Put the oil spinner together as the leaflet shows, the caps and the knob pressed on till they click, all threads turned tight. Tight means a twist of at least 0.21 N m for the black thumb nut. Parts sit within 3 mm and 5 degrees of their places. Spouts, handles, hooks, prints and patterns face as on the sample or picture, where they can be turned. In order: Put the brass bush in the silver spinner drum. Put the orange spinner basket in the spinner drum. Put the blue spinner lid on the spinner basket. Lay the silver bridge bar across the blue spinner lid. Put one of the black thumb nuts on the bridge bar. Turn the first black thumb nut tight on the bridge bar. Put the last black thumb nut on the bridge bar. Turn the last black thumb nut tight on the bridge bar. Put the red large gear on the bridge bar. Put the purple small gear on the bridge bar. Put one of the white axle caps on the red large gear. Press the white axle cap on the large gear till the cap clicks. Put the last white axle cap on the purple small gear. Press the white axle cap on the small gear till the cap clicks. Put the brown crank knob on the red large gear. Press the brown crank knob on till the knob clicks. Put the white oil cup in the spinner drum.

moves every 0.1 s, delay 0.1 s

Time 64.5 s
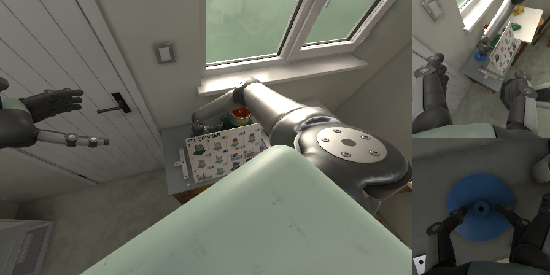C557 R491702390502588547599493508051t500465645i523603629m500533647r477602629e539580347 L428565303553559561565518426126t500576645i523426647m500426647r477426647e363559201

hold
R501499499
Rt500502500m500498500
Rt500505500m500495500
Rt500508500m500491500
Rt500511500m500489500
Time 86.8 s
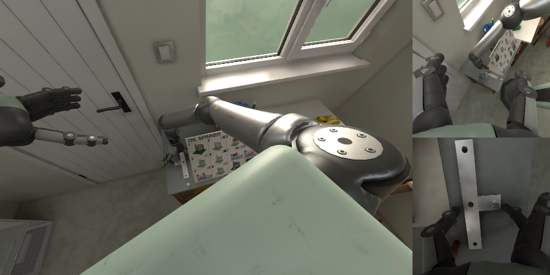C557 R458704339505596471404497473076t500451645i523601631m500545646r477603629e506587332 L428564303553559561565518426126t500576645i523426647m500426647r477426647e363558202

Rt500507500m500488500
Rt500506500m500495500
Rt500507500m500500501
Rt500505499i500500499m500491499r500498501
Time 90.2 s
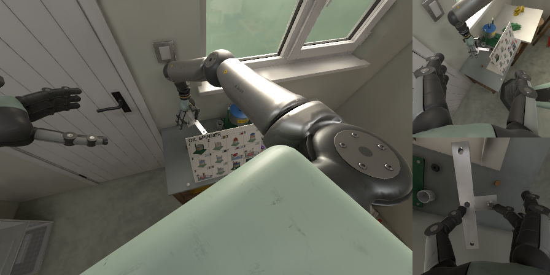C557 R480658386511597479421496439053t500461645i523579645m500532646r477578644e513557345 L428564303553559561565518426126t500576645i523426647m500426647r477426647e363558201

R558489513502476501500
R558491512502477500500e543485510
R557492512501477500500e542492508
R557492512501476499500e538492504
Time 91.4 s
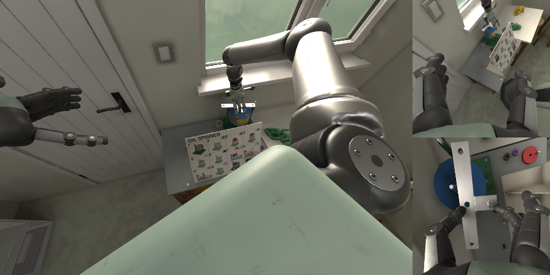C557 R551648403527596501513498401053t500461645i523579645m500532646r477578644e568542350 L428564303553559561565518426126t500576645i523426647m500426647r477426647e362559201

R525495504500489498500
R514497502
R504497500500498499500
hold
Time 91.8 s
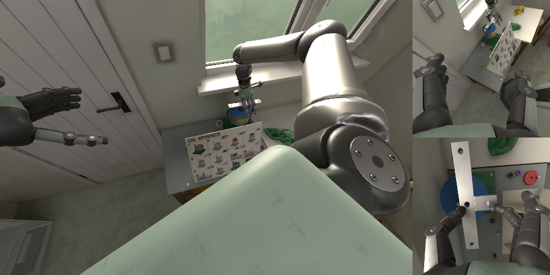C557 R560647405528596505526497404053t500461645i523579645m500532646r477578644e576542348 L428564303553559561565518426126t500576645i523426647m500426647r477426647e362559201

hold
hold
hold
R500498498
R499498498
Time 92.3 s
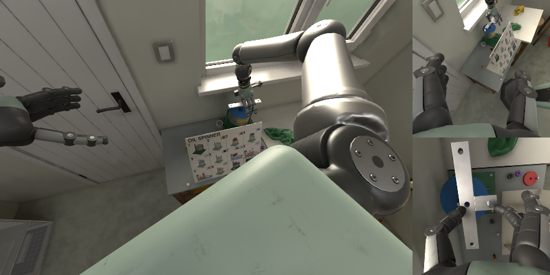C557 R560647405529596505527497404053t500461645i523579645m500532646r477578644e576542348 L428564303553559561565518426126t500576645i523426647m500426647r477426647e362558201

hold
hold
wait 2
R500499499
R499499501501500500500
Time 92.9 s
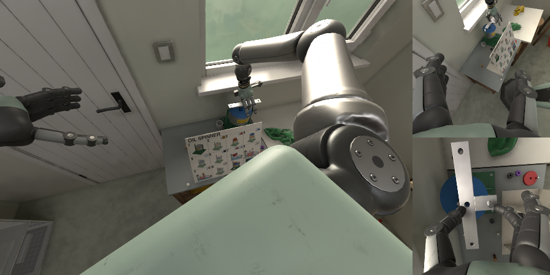C557 R560647405529596505527497404053t500461645i523579645m500532646r477578644e575542348 L428564303553559561565518426126t500576645i523426647m500426647r477426647e362558201

R498498503502500499500
R498498504
R498499504501501499500
R497499504
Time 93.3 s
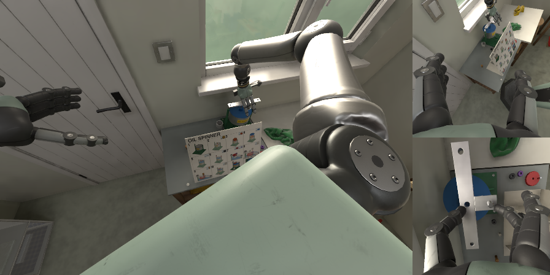C557 R559647407530595506526498404053t500461645i523579645m500532646r477578644e573542349 L428564303553559561565518426126t500576645i523426647m500426647r477426647e362559201

R498499504501500499500
R499499503
R499499503
R499499502
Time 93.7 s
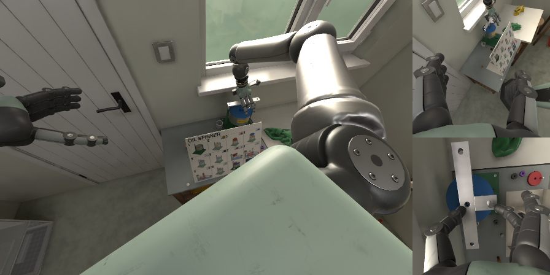C557 R559647409531595507526498403053t500461645i523579645m500532646r477578644e571543350 L428564303553559561565518426126t500576645i523426647m500426647r477426647e362558201

R499499501
R499501500
R500503499
R500504499
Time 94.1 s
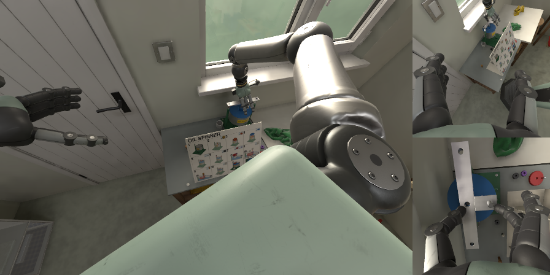C557 R558648410531595507526498404053t500461645i523579645m500532646r477578644e570544350 L428564303553559561565518426126t500576645i523426647m500426647r477426647e362558201

R500504499
R500504498
R500503498
R500503499e498507501
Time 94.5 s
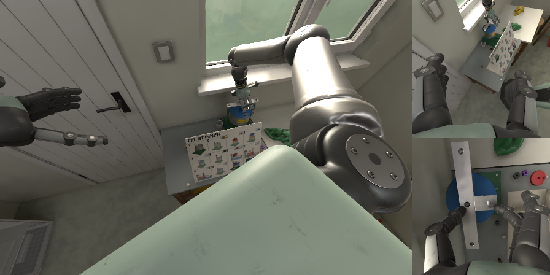C557 R558651410531595507526498404053t500461645i523579645m500532646r477578644e569545350 L428564303553559561565518426126t500576645i523426647m500426647r477426647e362558201

R500504499e499509501
R500505498
R500504499
R500504499
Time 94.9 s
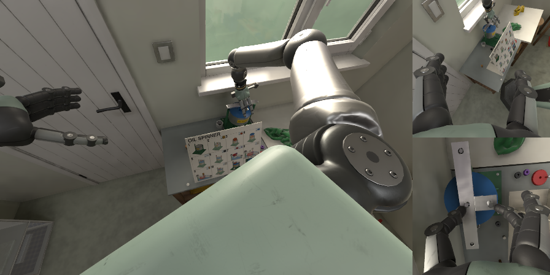C557 R558653410531595507526498404053t500461645i523579645m500532646r477578644e569548351 L428564303553559561565518426126t500576645i523426647m500426647r477426647e362558201

R500503498
R500503498
R500504499
R500504499
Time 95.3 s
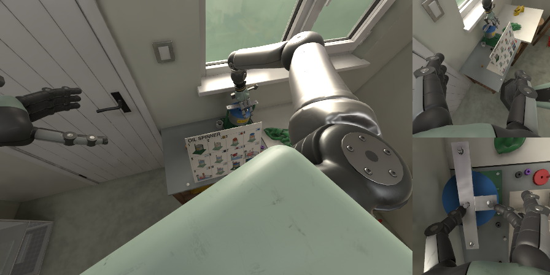C557 R558655410531595507526498404053t500461645i523579645m500532646r477578644e569549351 L428564303553559561565518426126t500576645i523426647m500426647r477426647e362558201

R500504498
R500504498
R500503499
R500498499
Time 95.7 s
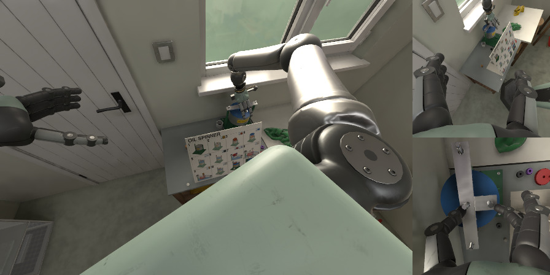C557 R558657411531595507526499403053t500461645i523579645m500532646r477578644e568550351 L428564303553559561565518426126t500576645i523426647m500426647r477426647e362559202

hold
hold
hold
hold
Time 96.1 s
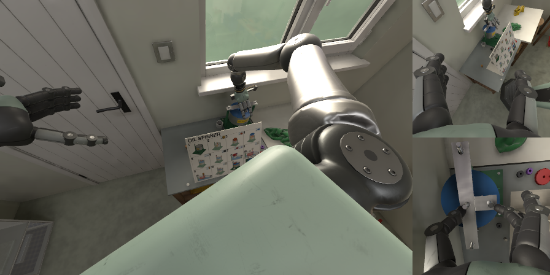C557 R558657410531595507526499404053t500461645i523579645m500532646r477578644e568550351 L428564303553559561565518426126t500576645i523426647m500426647r477426647e362558201

hold
Rt500516497i500501500m500475493r500501500
Rt500509499i500510495m500487497r500509496
Rt500499500i500516491m500502500r500518490
Rt500496500i500516490m500509500r500518489
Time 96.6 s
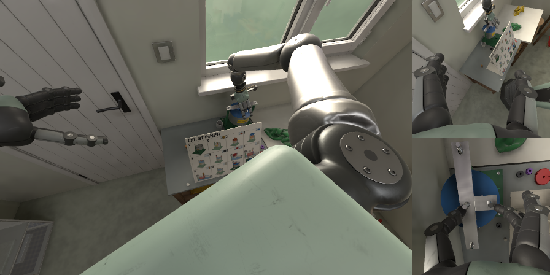C557 R558657410531595507526498404053t500461645i523581644m500532646r477581644e568550351 L428564303553559561565518426126t500576645i523426647m500426647r477426647e362558201

Rt500495500i500512491m500510500r500513491
Rt500495500i500509493r500509493
Ri500507494m500503500
Rt500499500
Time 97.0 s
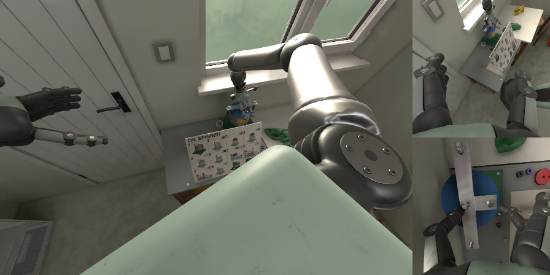C557 R558657411531595507526499404065t500458645i523598633m500541646r477599632e568550351 L428564303553559561565518426126t500576645i523426647m500426647r477426647e362558201

Rr500502498
Ri500502498
Ri500503497
R501498498
Rt500500501
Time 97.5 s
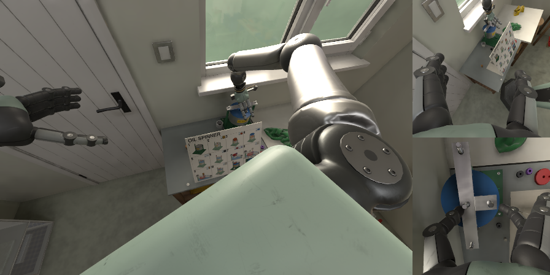C557 R558657410531595507526499404067t500457645i523600631m500541646r477601631e568550351 L428564303553559561565518426126t500576645i523426647m500426647r477426647e362558201

R500497499i500504497r500503497
R500493499500501501500
R500486499501503501500i500502498
R500483498503508502500
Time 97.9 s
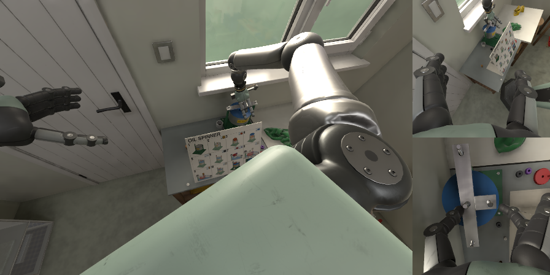C557 R558655410530595507525499403067t500457645i523603629m500541646r477601631e569549351 L428564303553559561565518426126t500576645i523426647m500426647r477426647e362558201

R499486497505515504500
R499489496507523505500t500500499
R498489494508530507500
R497489492508534508500
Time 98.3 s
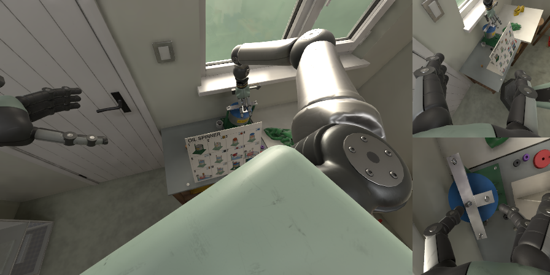C557 R558649410526596507498508400067t500457645i523603629m500541646r477601631e574547349 L428564303553559561565518426126t500576645i523426647m500426647r477426647e362558201

R496490491508535508500
R495491490508535508500
R494492489507536508500
R494492489506536508500e513499494
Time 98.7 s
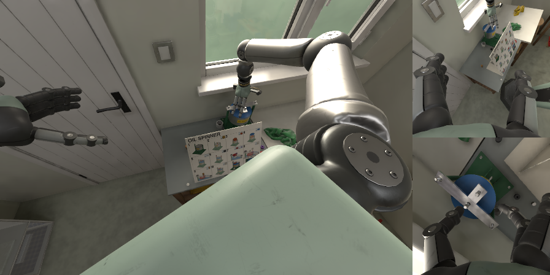C557 R555646406517598508447516416067t500457645i523603629m500541646r477601631e582547346 L428564303553559561565518426126t500576645i523426647m500426647r477426647e362558201

R494493489505536509500
R494494489504536509500
R494494488503536509500
R494494488502536508500
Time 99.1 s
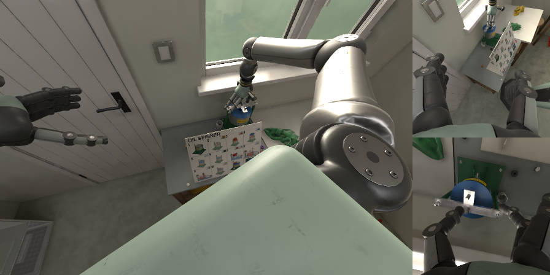C557 R552643402508599507410510458067t500457645i523603629m500541646r477601631e589548343 L428564303553559561565518426126t500576645i523426647m500426647r477426647e362559201

R494495489502536508500
R493495489501536508500
R493495488500537509500
R493495488499537509500e511501493
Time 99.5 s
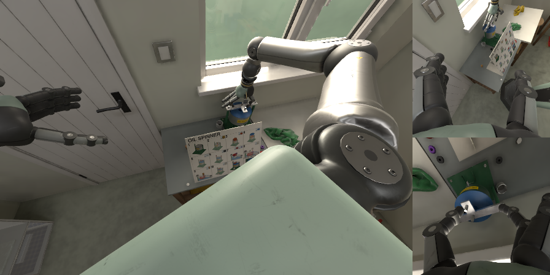C557 R549641397500600507400499510067t500457645i523603629m500541646r477601631e595549339 L428564303553559561565518426126t500576645i523426647m500426647r477426647e362558202

R493496488498537509500e510499493
R493496488498536508500
R493496488497536508500
R494496488496536509500
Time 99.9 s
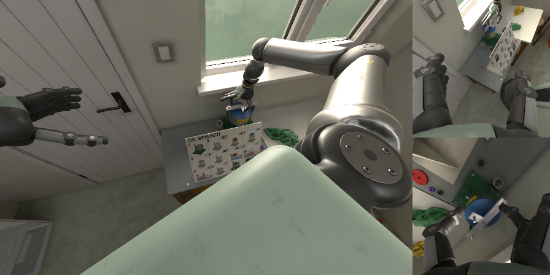C557 R546640393491599508421488560067t500457645i523603629m500541646r477601631e600550336 L428564303553559561565518426126t500576645i523426647m500426647r477426647e362559201

R494496488495536509500
R493496488494536509500
R493496488494536508500
R493496488493535508500
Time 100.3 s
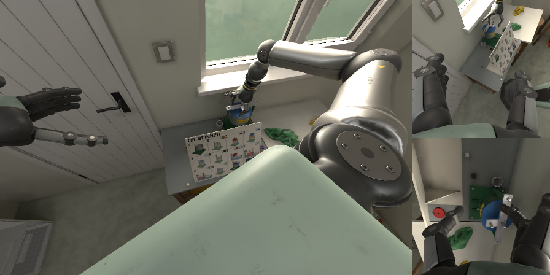C557 R542638387480598507473487595067t500457645i523603629m500541646r477601631e606551331 L428564303553559561565518426126t500576645i523426647m500426647r477426647e362559202

R493497489493533508500
R494497490493531508500
R496497491493526507500
R497497493495518505500
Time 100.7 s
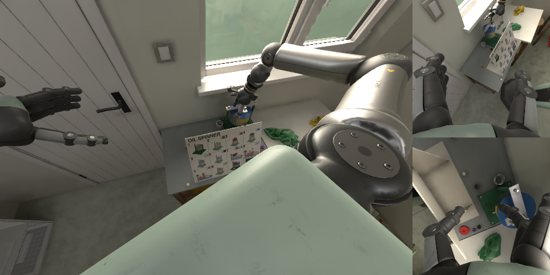C557 R540638384473596507514496599067t500457645i523603629m500541646r477601631e610551328 L428564303553559561565518426126t500576645i523426647m500426647r477426647e362559202

R498498496498508502500
R499499498
hold
hold
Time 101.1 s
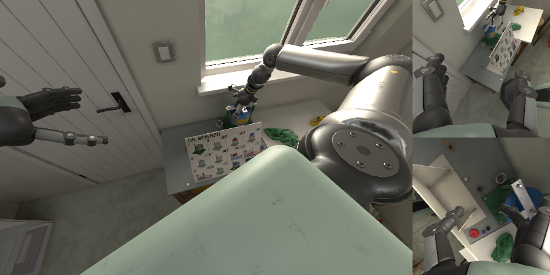C557 R539637383471596507525500597067t500457645i523603629m500541646r477601631e611552326 L428564304553559561565518426126t500576645i523426647m500426647r477426647e362559202

B499498500
B497491500
B494480500
B490468500
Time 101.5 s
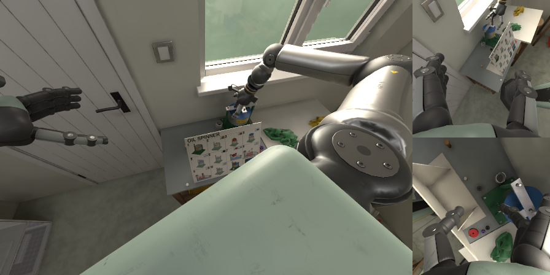C557 R540637383472596508525500597067t500457645i523603629m500541646r477601631e612552327 L428564304553559561565518426126t500576645i523426647m500426647r477426647e363559202

B486458500
B484450500
B482444500
B481440499
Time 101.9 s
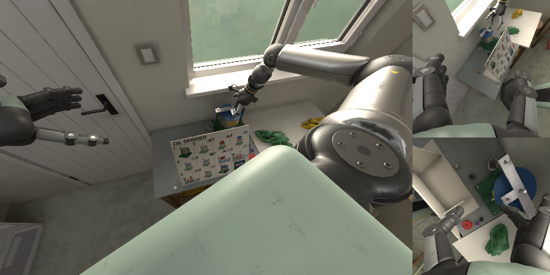C557 R540637383472596507525500597067t500457645i523603629m500541646r477601631e611552326 L428564303553559561565518426126t500576645i523426647m500426647r477426647e362559202

B480439500
B481439500
B481441500
B483446499
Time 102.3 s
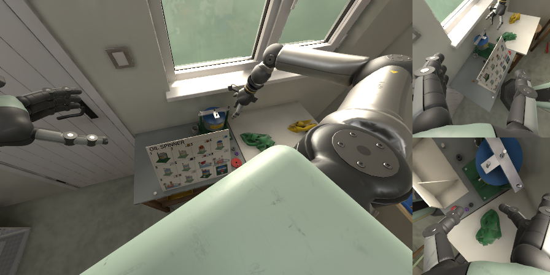C557 R539637383471596507525500597067t500457645i523603629m500541646r477601631e607552326 L428564304553559561565518426126t500576645i523426647m500426647r477426647e359559201

B485453500
B487461500
B490470500
B494482500
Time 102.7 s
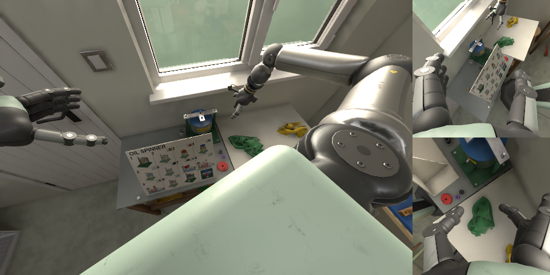C557 R538637383471595507525500597067t500457645i523603629m500541646r477601631e608552326 L427564303553559561565518426126t500576645i523426647m500426647r477426647e359559200

hold
hold
hold
hold
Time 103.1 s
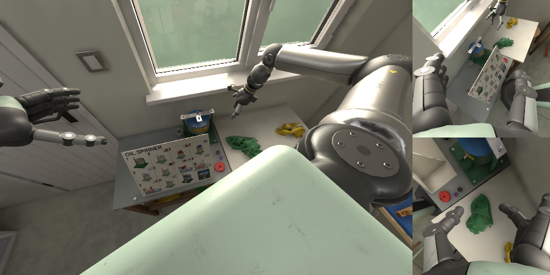C557 R539637383472596507525500597067t500457645i523603629m500541646r477601631e611552327 L427564303553559561565518426126t500576645i523426647m500426647r477426647e363559201

hold
hold
hold
hold
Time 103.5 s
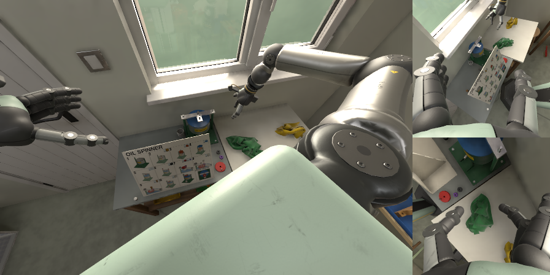C557 R539637383471596507525500597067t500457645i523603629m500541646r477601631e611552326 L428564303553559561565518426126t500576645i523426647m500426647r477426647e362559202

hold
hold
R496509493t500502500m500498500r500502498
R493520488t500505500m500495500
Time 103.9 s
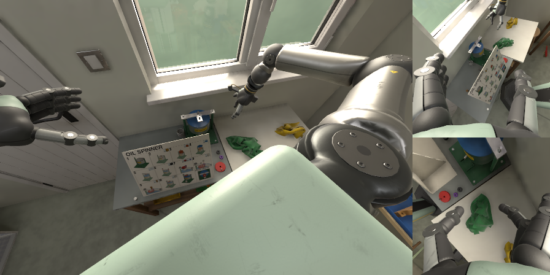C557 R539637383471596508525500597067t500457645i523603629m500541646r477601631e611552326 L428564304553559561565518426126t500576645i523426647m500426647r477426647e362559202

R490531482t500509500m500491500
R486537479t500511500m500489500
R484543476t500502500m500496500
R482547474t500509499i500496503m500487498r500500499
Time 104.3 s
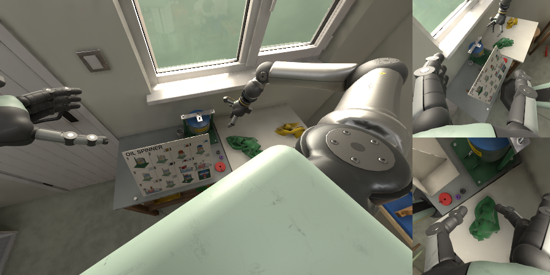C557 R534652375472596507525500597049t500465645i523603629m500532647r477600631e609554328 L428564303553559561565518426126t500576645i523426647m500426647r477426647e362559202

R482548473t500502500i500499500m500498500r500503498
R482548473t500504500i500501499m500498500
R483549473t500507499i500501500m500491498r500503497e479519514
R485548476t500500501i500502499m500500501r500503497
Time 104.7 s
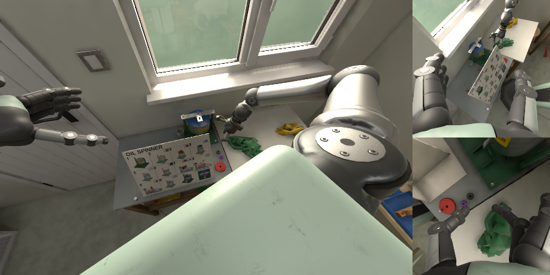C557 R526674364472596507525500597041t500469644i523602629m500528646r477600632e604561332 L428564304553559561565518426126t500576645i523426647m500426647r477426647e362559202

R487546479t500502500m500497500
R490542483t500499500m500505501r500503498
R494532490
R498524494t500499500r500504497
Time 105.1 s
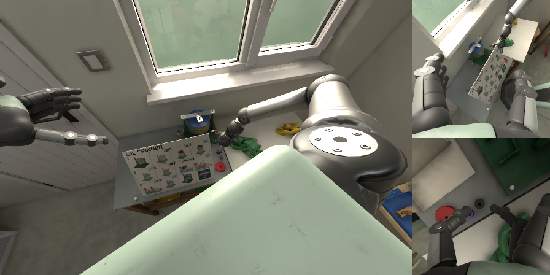C557 R521693356472596507525500597037t500471644i523603629m500526646r477600632e595570336 L428564303553559561565518426126t500576645i523426647m500426647r477426647e362559202

R500512498r500502498
hold
R500499499r500501499
hold
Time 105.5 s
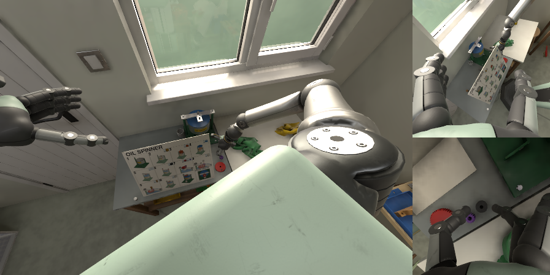C557 R520698355471596507525500597040t500470644i523603629m500528646r477600631e592574337 L428564303553559561565518426126t500576645i523426647m500426647r477426647e362559202

hold
R501501500
R502504499500500499500
R502505499
R501505499
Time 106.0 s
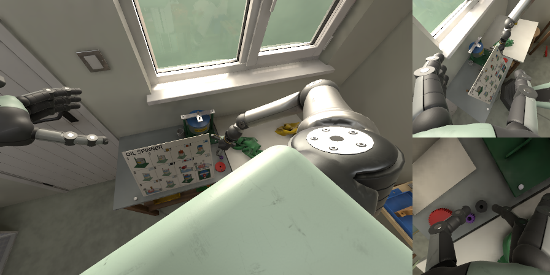C557 R521700355472596507525500597040t500470644i523603629m500528646r477601630e592575337 L428564303553559561565518426126t500576645i523426647m500426647r477426647e362559202

R500505499
R500504499
R500504499e495501503
R500505499
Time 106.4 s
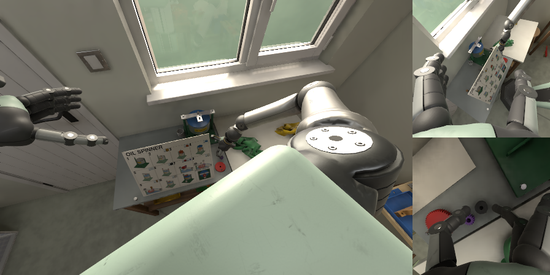C557 R521702355472596507525500597040t500470644i523603629m500528646r477601630e590576338 L428564303553559561565518426126t500576645i523426647m500426647r477426647e362559202

R500505500
R500504499
R500504499
R501505499
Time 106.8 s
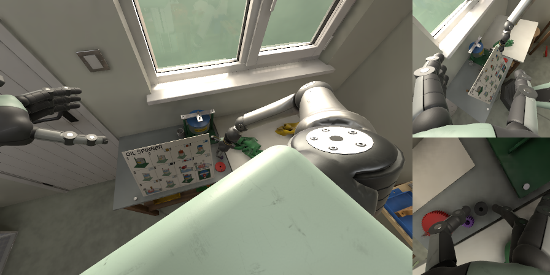C557 R521704355472596507525500597040t500470644i523603629m500528646r477601630e590577338 L428563303553559561565518426126t500576645i523426647m500426647r477426647e362558202

R501505499
R500499499
Rt500500501
hold
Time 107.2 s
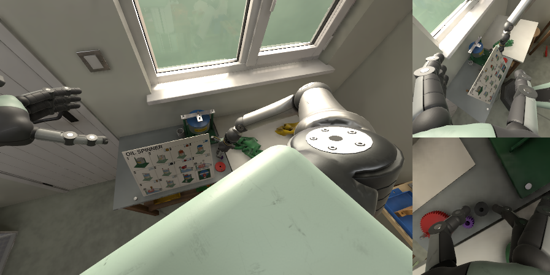C557 R521705355472596507525500597041t500470645i523603629m500528646r477601630e589578338 L428564304553559561565518426126t500576645i523426647m500426647r477426647e362559202

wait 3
Rt500502500r500501499
R501500499t500505500m500496501
R502500499t500506500m500493501
Rm500490500
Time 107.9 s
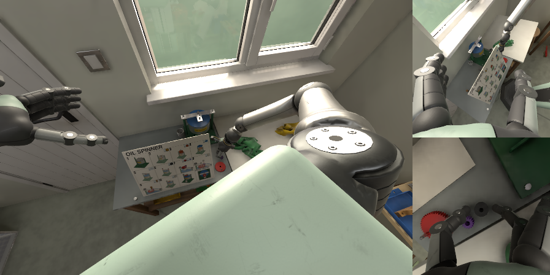C557 R521705355472596507525500597038t500472645i523603629m500527647r477601631e589578338 L428564304553559561565518426126t500576645i523426647m500426647r477426647e362559202

R501500499t500506500m500494500
Rt500506500m500494500
Rt500502499m500497499
Rt500506498i500498502m500490497r500500499
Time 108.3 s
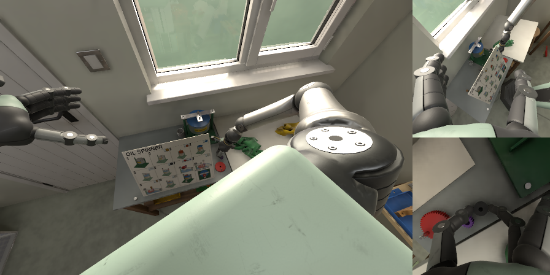C557 R521705355472596507525500597025t500477645i523603629m500519647r477601631e589578338 L428564304553559561565518426126t500576645i523426647m500426647r477426647e362559202

Rt500510496i500495505m500485494r500497503
Rt500509498i500492506m500488496r500494505
Rt500505499i500493506m500494498r500494505
Rt500505499i500494505m500493498
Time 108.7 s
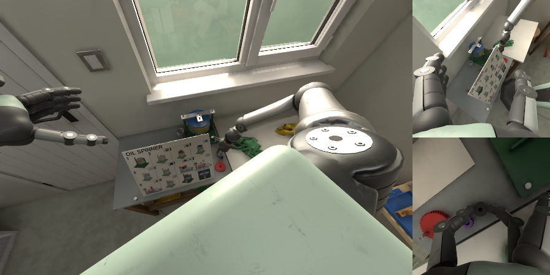C557 R521705355472596507525500597021t500478644i523598633m500517646r477597634e589578338 L428564304553559561565518426126t500576645i523426647m500426647r477426647e362558202

Ri500493505m500494498r500496503
Ri500497502r500498501
hold
Ri500498501m500493498
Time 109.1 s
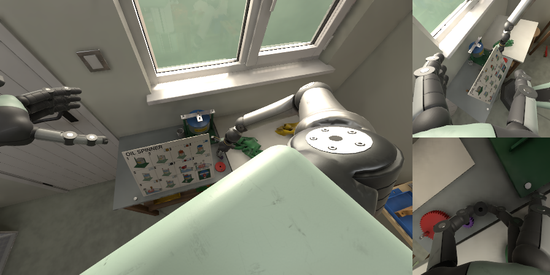C557 R521705355472596507525500597022t500478645i523591638m500518646r477591638e589578338 L428564303553559561565518426126t500576645i523426647m500426647r477426647e362559202

Rr500497502
hold
Ri500497502r500496502
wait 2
Rr500497501
R500500500
hold
Rm500492498
Rt500506498i500499500m500490497r500499501
Rt500507498i500498501m500489496r500497502
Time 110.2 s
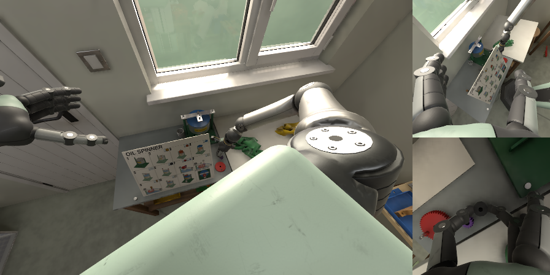C557 R521705356472596507525500597022t500478645i523586641m500518647r477584642e589578338 L428564304553559561565518426126t500576645i523426647m500426647r477426647e362559202

R500496500t500509497i500497502m500487495r500496502
R500484500t500510497i500495502m500485494r500495502
R499469502t500507498i500496502m500490497r500496502
R497456507t500504499i500498501m500494498r500499501
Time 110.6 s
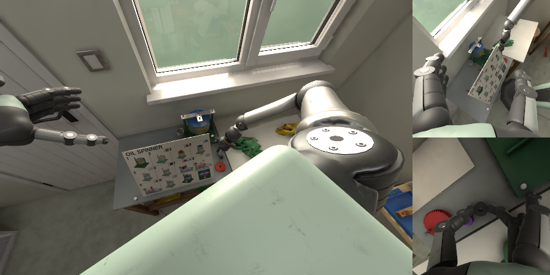C557 R521700356472596507525500597021t500479645i523582643m500517646r477580644e591576337 L428564303553559561565518426126t500576645i523426647m500426647r477426647e362558202

R495449512t500505499m500493498r500502500
R493444516t500506498i500499500m500491497e510475500
R493447517500499500500t500507498m500489496r500499500e505476502
R494456517502495499500t500508497i500498501m500487495r500499500e502483502
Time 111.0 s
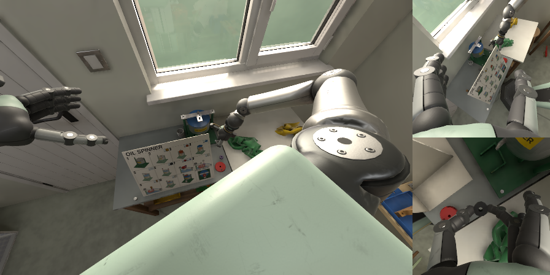C557 R519678362472596508525499597022t500478645i523581644m500518647r477581644e597566337 L428564303553559561565518426126t500576645i523426647m500426647r477426647e362559202

R496469513504489497500t500509497i500498501m500486495r500498500
R497481508506480496500m500487495r500499501
R497487505508473495500t500505499i500498501m500492498r500498501
R498489504509467494500i500501499m500493498r500501500
